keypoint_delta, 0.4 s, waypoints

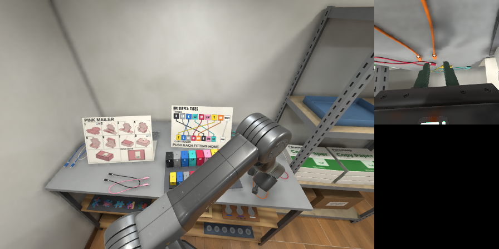R 408 741 512, 30 63 71, -92 0 39, 28. Base. Head -38 39. Camera 791, 0 62 78, 100 0 0

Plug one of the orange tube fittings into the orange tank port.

R520535537501500499502500500 B500500500
